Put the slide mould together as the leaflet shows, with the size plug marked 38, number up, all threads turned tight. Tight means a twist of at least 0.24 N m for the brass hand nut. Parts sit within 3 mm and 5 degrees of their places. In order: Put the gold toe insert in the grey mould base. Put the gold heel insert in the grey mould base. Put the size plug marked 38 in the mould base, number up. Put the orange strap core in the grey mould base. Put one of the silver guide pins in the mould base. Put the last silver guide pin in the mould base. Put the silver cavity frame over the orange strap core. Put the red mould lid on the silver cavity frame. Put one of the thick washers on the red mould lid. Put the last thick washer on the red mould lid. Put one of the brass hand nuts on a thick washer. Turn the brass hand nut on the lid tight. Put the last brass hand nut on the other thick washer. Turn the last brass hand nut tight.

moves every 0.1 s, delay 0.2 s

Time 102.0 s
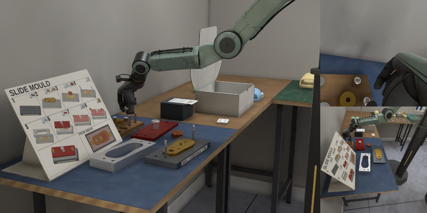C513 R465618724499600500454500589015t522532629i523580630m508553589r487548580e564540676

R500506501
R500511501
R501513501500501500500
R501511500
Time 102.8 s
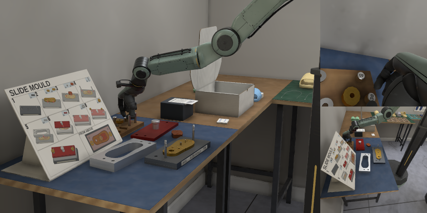C513 R466624724500600500455500589015t522533629i523580630m508553589r487548580e561538676

Rt500501500i500499500
Rt500504500i501496500
Rt500505500i501495500
Ri501495500
R500500500i500495500
Rt500501500i500495500
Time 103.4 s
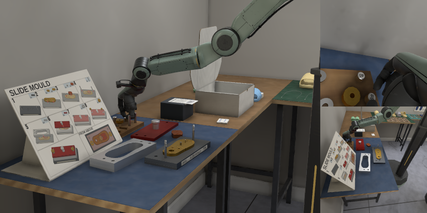C513 R465624724500600500455500589009t522536629i524576630m508553589r487548580e561538676

Rt500502500i500495500
Rt500503500i501495500
Rt500503500i501495500
Rt500500499i500499499
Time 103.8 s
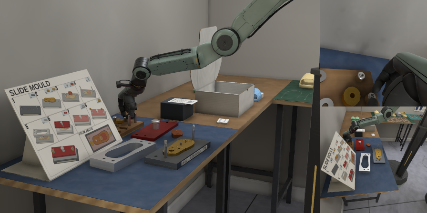C513 R465624724500600500455500589004t522538629i524570630m508553589r487548580e561538676

Rt500502498i500498498m500500498r500500498
Rm500500496r500500496
Rt500504499i500497499
Rm500500496r500500496
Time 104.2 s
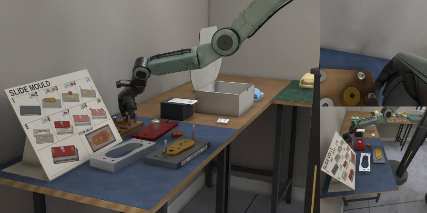C513 R465624724500600500455500589003t522538629i524569630m508553589r487548579e561538676

Rm500500496r500500497
Rm500500496r500501497
hold
hold
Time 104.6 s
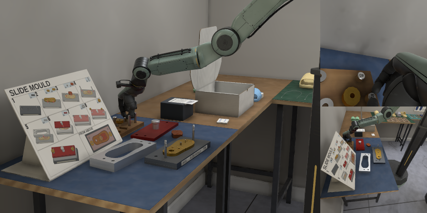C513 R465624724500600500455500589003t522539629i524569631m508553583r487548574e561538676

Ri501496498m500500499r500501498
hold
hold
hold
hold
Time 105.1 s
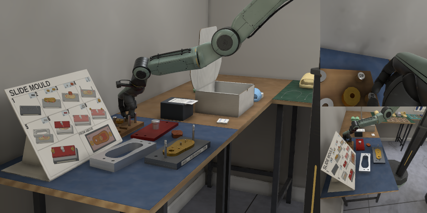C513 R465624724500600500455500589003t522539629i525569631m508553580r487550571e561538676

hold
R500499500
R500490499500499500500
R501478497500498500500
R504471491500497500500
R507469484500496500500
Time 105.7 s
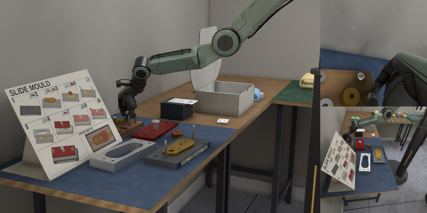C513 R465621724500600500454500589003t522539629i525569631m508553580r487550571e564541676

R509471479500495499500
R513476468500493499500
R518483457500491499500
R521490450500490499500
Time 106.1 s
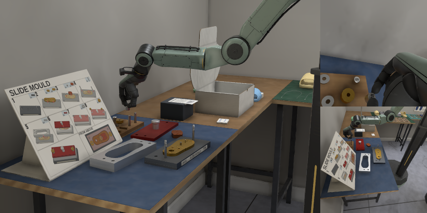C513 R469608716499600500448499585003t522539629i525569631m508553580r487550571e574548670

R521494449499490499500
R522497449499489499500
R521498450499489499500
R521500449499488499500
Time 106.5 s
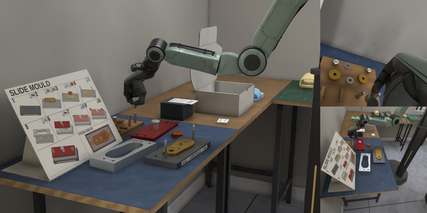C513 R477603698500600501438499578003t522539629i525569631m508553580r487550571e584555664

R521500449500488499500
R522501449500488500500
R521501449499488500500
R521502449499488499500
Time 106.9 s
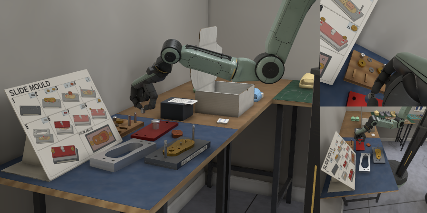C513 R488603673500600501423499564003t522539629i525569631m508553580r487550571e600561657

R521502449499488499500
R522503449499489499500
R522504449499489499500
R521507450499490499500t501504498
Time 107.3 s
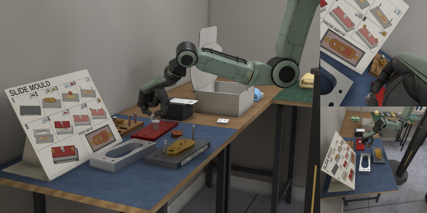C513 R497603651500600501413499550003t522539629i525569631m508553580r487550571e610563654

R520511451499491500500
R518519456499492500500
R515528464499493499500
R509531479499495499500
